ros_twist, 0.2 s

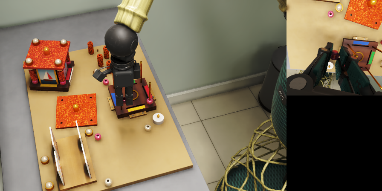R 664 -75 168, 0 0 -100, 0 -100 0, 18. Camera 691 693 1077, -7 -64 -76, -99 11 0

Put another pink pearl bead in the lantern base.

twist: {linear: {x: 0.030, y: -0.173, z: 0.134}, angular: {x: 0.00, y: 0.00, z: 0.00}}
gripper: {position: 0.010}
